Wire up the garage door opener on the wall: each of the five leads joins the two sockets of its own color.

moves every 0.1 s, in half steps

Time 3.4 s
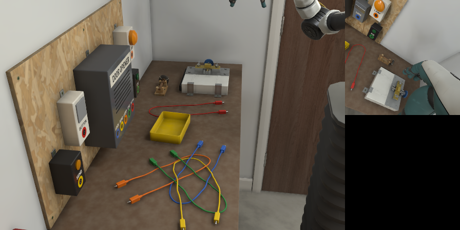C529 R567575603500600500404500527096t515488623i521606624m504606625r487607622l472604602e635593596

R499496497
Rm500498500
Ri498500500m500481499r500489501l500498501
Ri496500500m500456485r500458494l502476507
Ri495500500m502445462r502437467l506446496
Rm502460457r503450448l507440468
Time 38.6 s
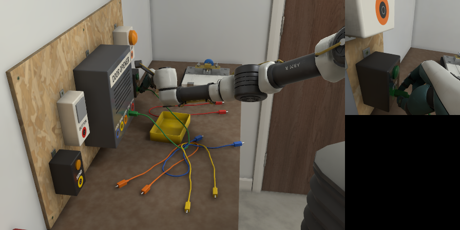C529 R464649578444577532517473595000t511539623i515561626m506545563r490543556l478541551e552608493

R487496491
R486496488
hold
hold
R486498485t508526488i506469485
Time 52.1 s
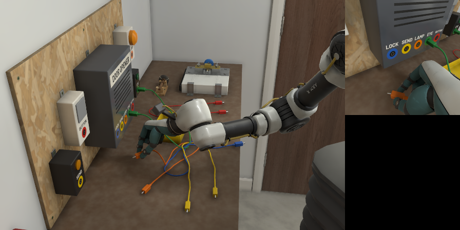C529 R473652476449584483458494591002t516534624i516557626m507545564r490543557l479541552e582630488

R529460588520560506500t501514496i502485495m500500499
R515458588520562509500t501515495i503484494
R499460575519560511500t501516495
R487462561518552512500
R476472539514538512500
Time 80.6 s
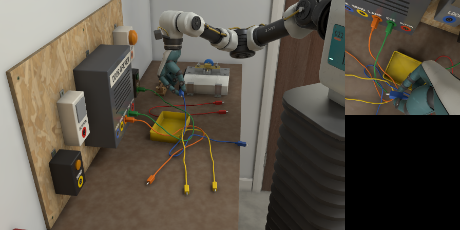C529 R501628527552573456427565523002t515533624i516557626m506545564r490543557l479541552e561606579

R487498508502516501500
R475500519505532503500
R467502531507548505500
R465502534508558506500
R463502535507568507500
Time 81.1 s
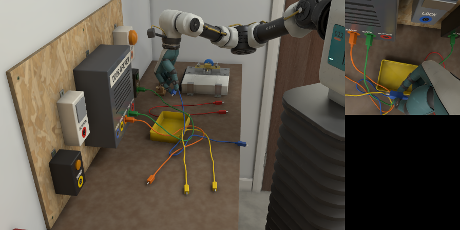C529 R494629532535576446436562545002t515533624i516557626m506545564r490543557l479541552e563603582

R465502534506576509500
R467504533505578511500
R470504530504580512500i501491497
R468504529503580514500t502508498
R467504526501580513500t502509497
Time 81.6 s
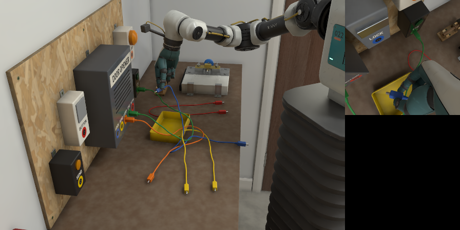C529 R484630540489579440473556579003t515533625i516557626m506545564r490543557l479541552e566603585

R466504525500578514500t501508498
R465504522500576517500t501509497
R465502519500570517500t501511497i502489497
R465502515500562514500t501509497i502491497r500500499
R466502511499546512500t501510497i502489496m500500499
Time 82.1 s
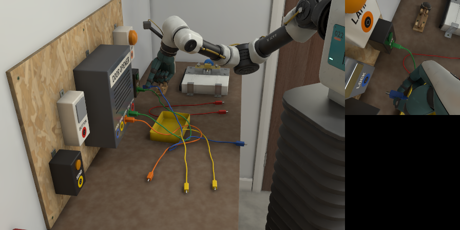C529 R473632547446575460517556581002t516534624i516557626m506545564r490543557l479541552e562619568

R468500507502530508500t501512496i502487495l500500499
R479498505501514506500t500510497i501489496
Rt500508498i501492497
Rl500500501
R504496498500500500500m500500501r500500501
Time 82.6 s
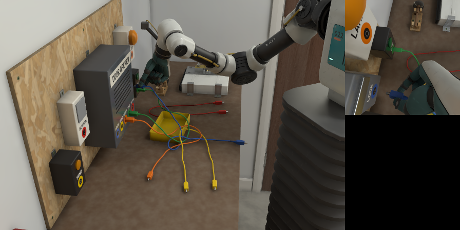C529 R468632549439572468526557578003t515533624i516557626m506545563r490543556l478541551e559623561

R502496497
hold
hold
R487496498502508504500
R475498497502514508500
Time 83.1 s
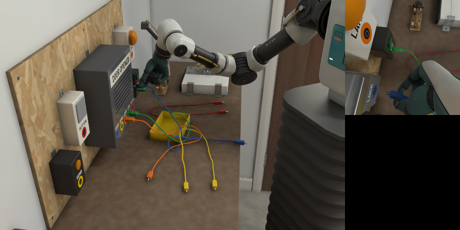C529 R468632549438572469527557578003t515533624i516557626m506545564r490543557l478541552e558624559

R473498496
R480496501502506504500
R486496503502502501500
R492496502
R493496500
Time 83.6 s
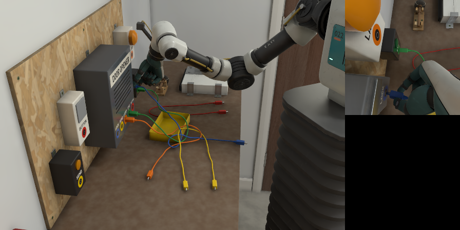C529 R462632549434570473529557577003t515533624i516557626m506545564r490543557l478541552e555624553

R494496498
R496496499
Rt502509498i502489497
R498496499t502511497i502488496m500500499r499500499
Rt502512496i502486495l500500499
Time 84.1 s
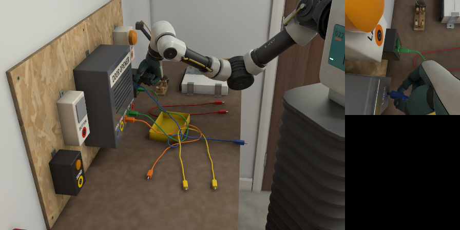C529 R462632549434570473529557577002t514534624i516557626m506545564r490543557l478541552e555624552

Rt503514495i503485494
R497496498t504521492i504477490
R494496498t504527489i505472487
R491496499501494503500i504472486
R490494500502486508500t505526489
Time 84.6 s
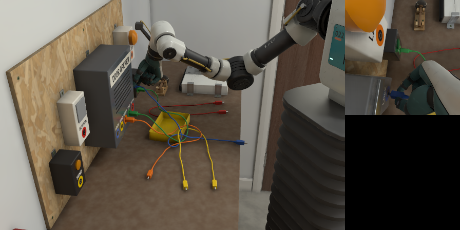C529 R461632550434570473529557577000t513536624i516557626m506545563r489543556l478541551e554624552

R490494500502480511500
R488494499502480511500
R486492495502484508500
R483492493499490504500
R480492491
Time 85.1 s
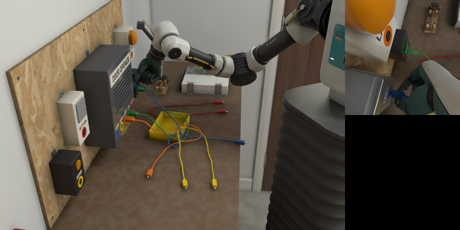C529 R460632550435567465515557581000t514536623i516558626m506545563r489543556l478541551e557623558

R475492490
R476492489499498504500t507524490
R476492489t505524490
hold
R480494491
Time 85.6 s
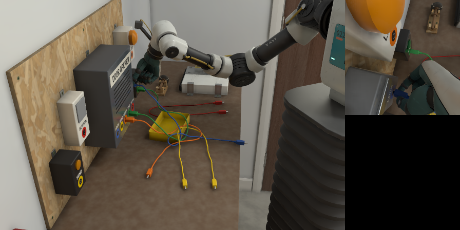C529 R459631550435567465515557581000t511538623i515560626m506545563r489543556l478541551e556623556

hold
hold
hold
R482494488t508525489i507466483
R482492488t508526489i507465483
R482490490
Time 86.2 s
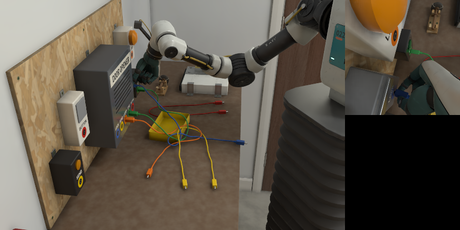C529 R458631550435567465515557581000t510539622i515561627m506545563r489543556l478541551e555623555

R484490491
R487490494
hold
R488494489
R486498485
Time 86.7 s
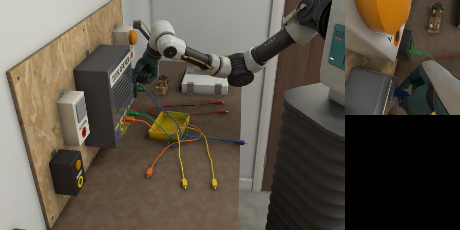C529 R458631550435567465515557581000t509540622i515562627m506545563r489543556l478541551e555623556

hold
R486498488
R486498493
R486496493
R486494493
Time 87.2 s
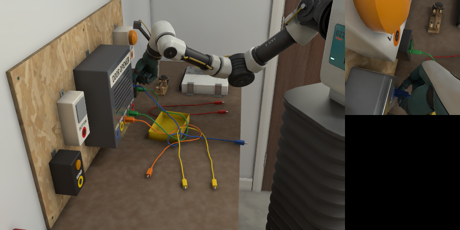C529 R457631550434567465515557581000t509540622i515562627m506545563r489543556l478541551e555623555

R485494490
hold
R485494490
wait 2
R491494489t504512495i503480493
R496494488t500499500i500499500
R501494488t500498500i500502500
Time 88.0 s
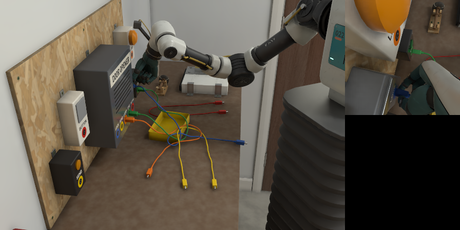C529 R457631549434566465514557581000t509540622i515565628m506545563r489543556l478541551e555623556

R508492488t500495500i500503499
R526480498t501490501i500505498m500500502r500500502l500500501
R542468510500498500500t503491502i500501498m500499505r500498504l501499504
R552464519503486492500t504493502i500498498m500499504r500499503l501499503
R555472519506470485500t504496501i500496499m500498505r501497504l501498505
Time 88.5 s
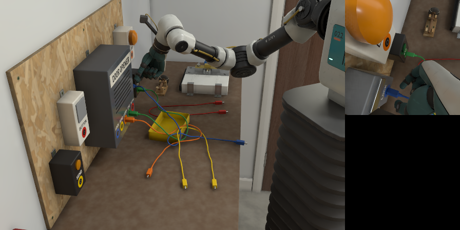C529 R465626551438568462511556582012t512529624i515569625m507544567r490541560l478540554e560619567

R550492512510452475500m500498504r501498504l500500503
R543510505512436469500m500499504l500500503
R539520500511428466500r500500502
R540522498510424468500r500501503l501499502
R544524499506422470500m500501502
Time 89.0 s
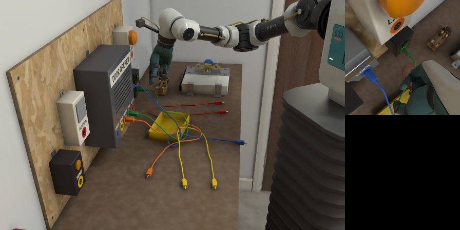C529 R478630552484583446476550583011t514528624i515567625m507542572r491540565l479539559e565602585

R547522503503422471500
R551522506499422473500t501500500
R554520506495422475500m500501501
R556518507491422477500
R556516507489422480500
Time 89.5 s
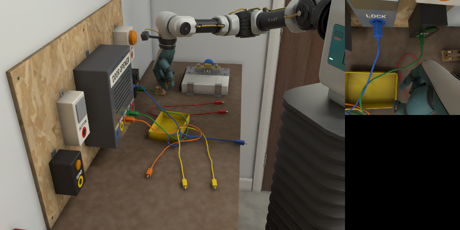C529 R493636554538579452441561553012t515528624i515567625m507543574r491540566l479539559e567591591

R558514508485422483500
R559512509483422483500
R560510512479422485500
R559510514474422489500
R557508515471424492500
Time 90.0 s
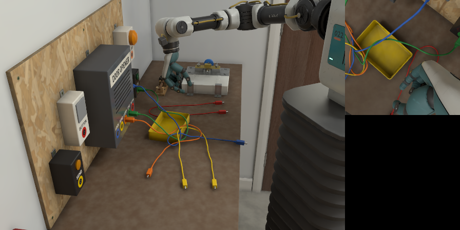C529 R508639558572565477432573496012t515528624i515567625m507543574r491540566l479539559e568585594

R557508515467424494500
R556508514463426497500
R553510515460428499500
R550510515457430502500
R549512514453432504500
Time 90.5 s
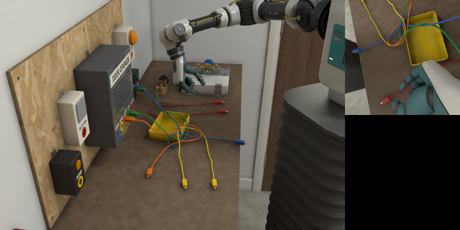C529 R521642563579562504455562436012t515528624i515567625m507543574r491540566l479539559e569580595

R545512509450436509500
R541516507446438511500
R538520504444440515500
R535526502444444515500
R527528499447452517500
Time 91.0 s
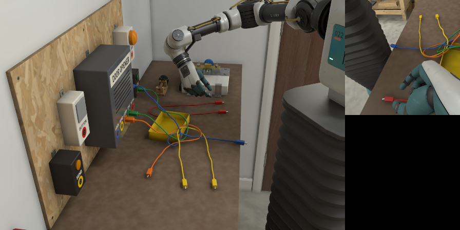C529 R530649565567574510493519402012t515528624i515567625m507543574r491540566l479539559e571582596

R519530496454462517500
R513534495469476513500
R511536495483486507500
R507524497
hold
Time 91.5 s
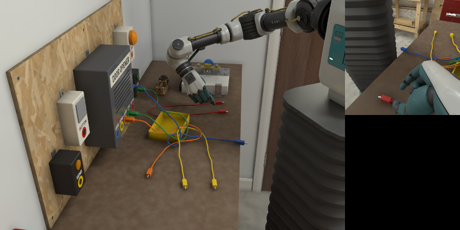C529 R532657564560580505508500400012t515528624i515567625m507543574r491540566l479539559e573593593

hold
hold
R514504497
R527512499500502500500
R533520501
R532524500500502500500
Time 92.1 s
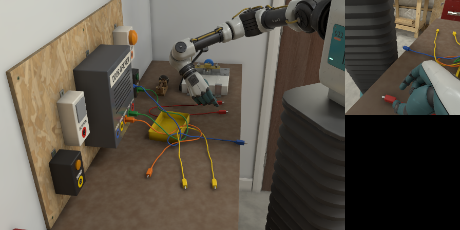C529 R536660565560580504507500400012t515528624i515567625m507543574r491540566l479539559e574589595

R526528498500502500500
R518528498
R513526499
R508522498
R504516498
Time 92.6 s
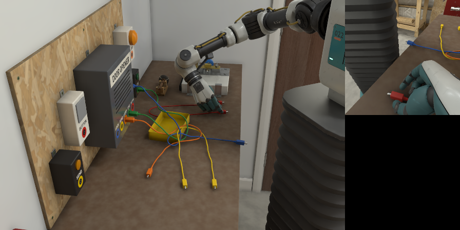C529 R541667565560580504506500400012t515528624i515567625m507543574r491540566l479539559e577593595

R502510497
R501504498
R501500498
hold
Rt500501500i501498500
Rt500506499i501494499m500500498r499500498l500501499
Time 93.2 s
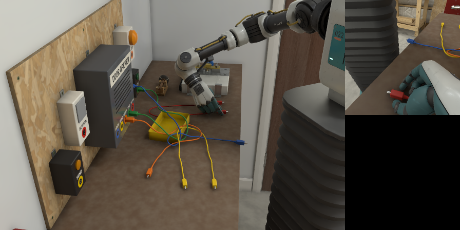C529 R541669565560580504506500400012t516528624i515566625m507543574r491540566l479539559e577596594

Rt500510498i501490498m500500497r500500497l500500497
Rt500510498i501491498m500500497r500500497l501500497
Rt500507498i501494498m500500497r500500497l501500497
Rt500503500i501497500m500500497r500500497
Rt499500500i500500501m500500497r500500497l500500498
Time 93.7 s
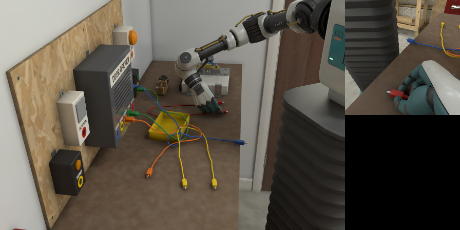C529 R541669565560580504506500400001t516535623i516560624m507543569r490540562l479539555e577596594

Rm500500497l500501498
Rt500501500i500497499m500501498r499501498
Rt500502500
Rr500501500
R501496498t500503499i500497499r500501500
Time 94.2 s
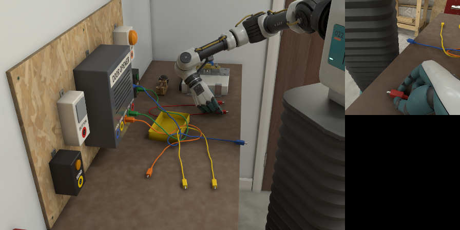C529 R541669565560580504506500400002t516535623i516560624m507544566r490541559l479540553e577596594

R501488498t500504499i500496499r500501499
R501478498
R498460492m499500499l500501499
R497446483503502499500r500501499
R491440474515510493500m500500499
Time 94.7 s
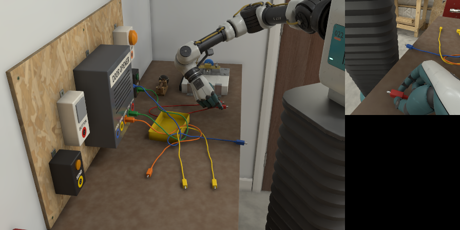C529 R540661563560580505506502400002t516535623i516560625m506544565r490542558l478541553e575586596

R485444465530520484500
R478454461541528480500
R474460460548536480500
R471466461552542480500
R468468461555546484500
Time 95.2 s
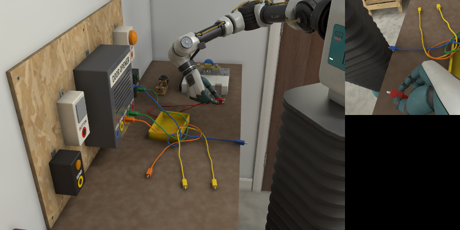C529 R534650554575565513481539410002t516535623i516560625m507544565r490542558l478541552e572584596

R466470462552552488500t501506498i501494498m500500499r500500499l500500499
R463472462553556490500t501508498i501493498
R462472464551560494500t501509497i501491497m500501498r499501498
R461474466548562497500t501510497i502490497
R458474469546568500500t501511497i502488496
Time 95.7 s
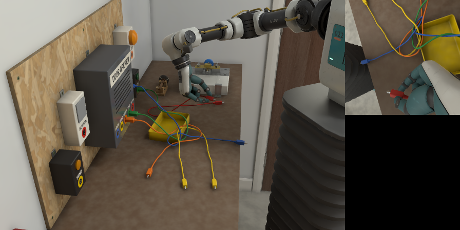C529 R525644545582557499450572453001t516536623i516559625m507545563r490543556l478541551e570592592

R458476469544570503500t501512496
R459476472537572506500i502487495
R459476472532574510500t501513496
R459476474528576512500t501510497i502489497l500500499
R459476474525576513500t501505499i501494499
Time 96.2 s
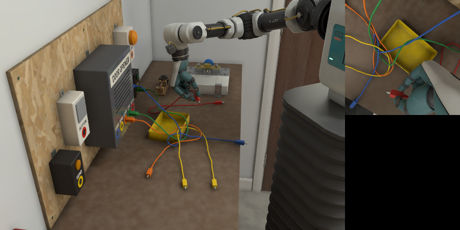C529 R514639538567567469433573513001t516536623i516559625m507545563r489543556l478542551e569593591

R459478474520576514500t501504499i501495499
R459480474516578516500i500495498m500499501r500500501l501500501
R459482474512578518500
R458482476508578520500
R460484477502578521500
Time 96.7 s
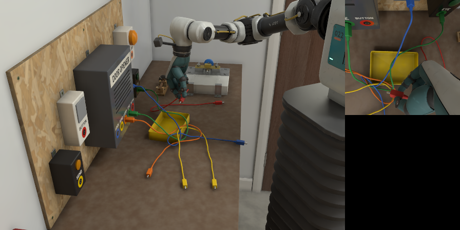C529 R502635531526579444449560561002t516535624i516560625m507544564r490543557l478542552e568597589

R460484477500578522500
R460488477495578521500
R459490474491578523500i501494498
R458490476489576524500t501507498i501492498
R458492476486574524500t501509497i501491497r500500499
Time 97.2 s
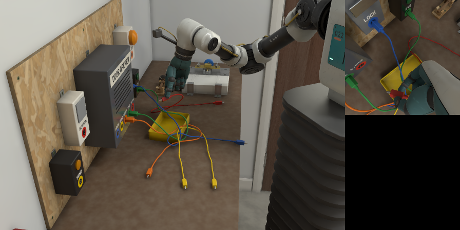C529 R489632526471574440486559579001t516535624i516559625m507544564r490543557l478542552e568619573

R457494478483574525500t501510497i502490497m500501499
R458498480480572525500t501512496i502488496l500500499
R458500483482560522500t501513496i502487495
R459506489486546517500
R467520494493526510500t502513496i502486495
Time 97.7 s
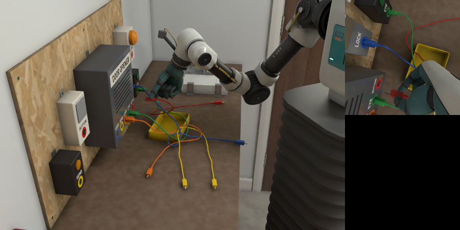C529 R477632523432558455513570570001t516536624i516559625m507545563r490543556l478542551e567635545

R476536500t502511496i502489496
R486540503t501506498i501493498
R492532502t501505499i501495499
R496516499m500500501l501500501
R498508499r500500501
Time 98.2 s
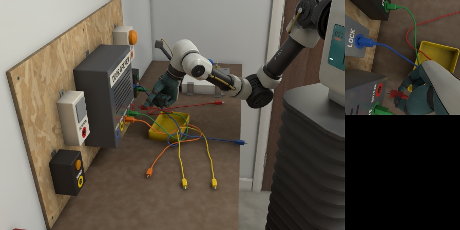C529 R474640524431557456514571569002t516536624i516560625m507545563r490543556l478541551e569637542

Rm500499501
hold
hold
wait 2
R499496494501510503500
R496494492501516503500
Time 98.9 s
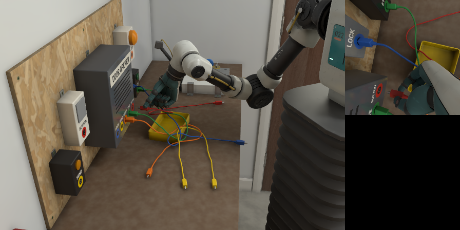C529 R473641524430557457515571569001t516536624i516560625m507544564r490543557l479541552e570638541

R494494491502522504500
R493494493502520504500
R491498496
R487496501501506503500
R489496502
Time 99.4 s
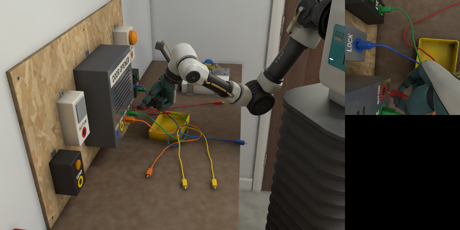C529 R471640523424556467522570568001t516536624i516560625m507544564r490543557l479541552e568639533

R490496500500500500500
R493496500
R493496500
Ri501493497
Rt501507498i501491497r500500499
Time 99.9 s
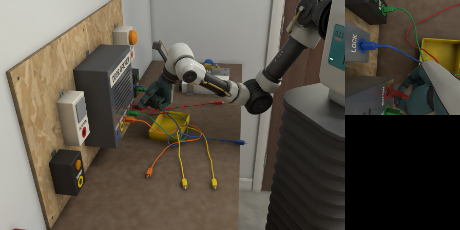C529 R469640524424556467522570567001t515536624i516560625m507544564r490543557l479541552e566638533

Rt502509497i501490497
Rt502511496i502489496m500501499
Rt503512496i502487496l500500499
R498498499t504519493i504480492
R496498499t504524490i505476489
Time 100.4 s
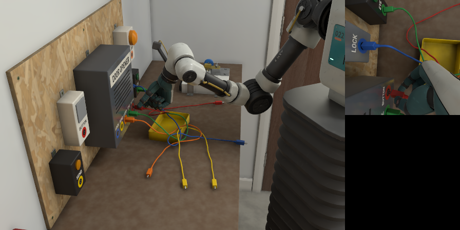C529 R469640524424556467522570567001t515536624i517559625m507545563r490543556l478541551e566638533

R492498502501496503500t504525489i504475488
R489496502499490504500i504474488
R491496503501486506500
R489494502501484506500i505475489
R487494501501488506500
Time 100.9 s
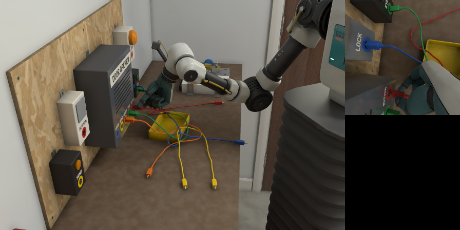C529 R468640524425554461515571569000t514538623i516559625m507545563r490543556l478541551e567638537

R482494497
R480494494t506523490i505474488
R476492493
R476492493
R476492493t505523490
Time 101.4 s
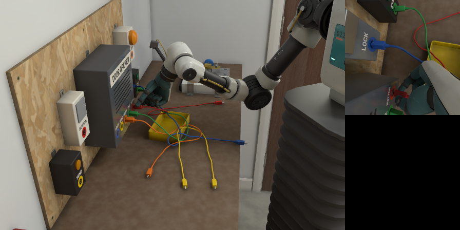C529 R466640525426554460513570570000t516538623i516560625m507545563r490543556l478541551e566637538

hold
hold
hold
R490496493t502525488i506470485
R491496496t502527487i506468484
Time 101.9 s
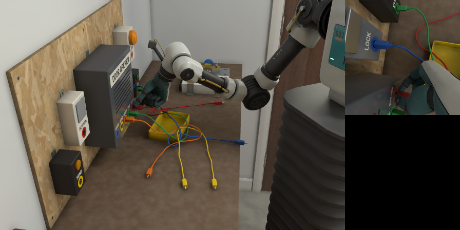C529 R465640525426554460513570570000t515539623i516560625m507545563r490543556l478541551e565637537

hold
R489496495
R487496494
hold
R485494494
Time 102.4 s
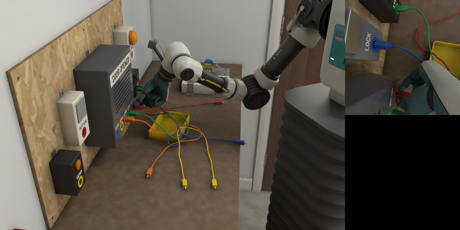C529 R465640525426554460513570570000t514539623i516561625m507545563r490543556l478541551e565636538

hold
R483494493
hold
R485494490
R485494490
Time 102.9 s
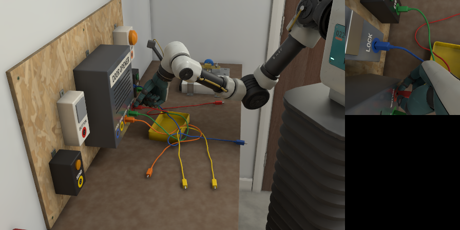C529 R464640525426554460514570570000t511540622i516561625m507545563r490543556l478541551e564636538

hold
Rt507527487
hold
R488496489t504514495i503482494
R492496490t500499500i500499500
R497498491t500497500i500502500
R500500493499498502500t500496500i500502499
R509502494500498500500
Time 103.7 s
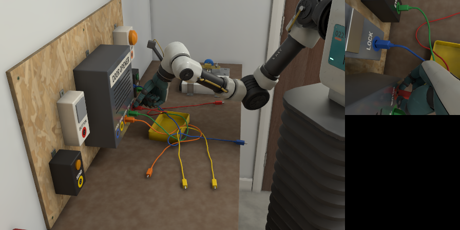C529 R464640524426553459513571570002t511538622i515565626m507545563r490543556l478541551e565636537

R515500496499496497500t500499500
R524500497499494497500i500499500
R527498499498494496500
R528500498499494494500
R524498497499494494500t501497501i500498500m500499503r500499502l500499501
